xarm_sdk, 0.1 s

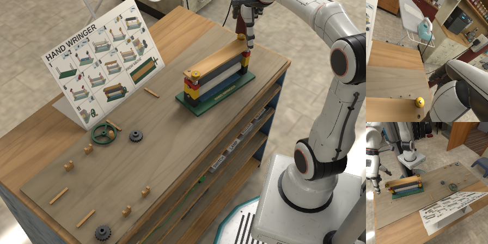R 398 -443 219, 0 0 -100, 55 -83 0, 99, tips 21 -16 175, 21 148 176, 9 62 105, -14 57 94, -31 56 84. Camera 212 754 1172, 20 -59 -78, -94 -33 1
arm.set_servo_cartesian([398.2, -443.4, 219.5, 180.0, -0.1, 33.4])
arm.set_gripper_position(618)
arm.move_thumb(21.4, -15.5, 175.2)
arm.move_index(21.4, 148.1, 176.3)
arm.move_middle(8.9, 61.8, 105.4)
arm.move_ring(-13.7, 57.0, 93.5)
arm.move_little(-30.5, 55.8, 84.5)

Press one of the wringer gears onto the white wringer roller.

arm.set_servo_cartesian([409.2, -427.2, 220.4, 180.8, -1.1, 36.4])
arm.set_gripper_position(525)
arm.move_thumb(21.4, -2.5, 177.2)
arm.move_index(21.4, 134.1, 178.3)
arm.move_middle(8.9, 61.7, 106.0)
arm.move_ring(-13.8, 57.2, 93.5)
arm.move_little(-30.2, 55.9, 84.3)
